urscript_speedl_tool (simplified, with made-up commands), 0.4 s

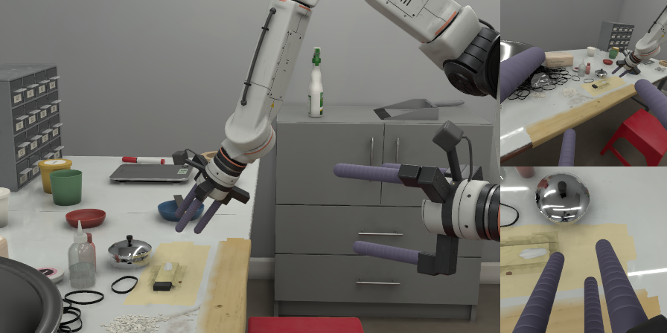R -131 461 1398, -55 82 18, -51 -49 71, 44. L 147 247 860, -77 7 63, 58 -34 74, 116. Camera 544, 0 24 97, 100 0 0

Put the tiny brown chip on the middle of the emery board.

right: speedl(in_tool([0.100, -0.129, 0.010, -0.05, 0.05, 0.68]), a=5)
right: rq_move(158)
left: speedl(in_tool([0.000, 0.000, 0.000, 0.00, 0.00, 0.00]), a=5)
left: rq_move(0)
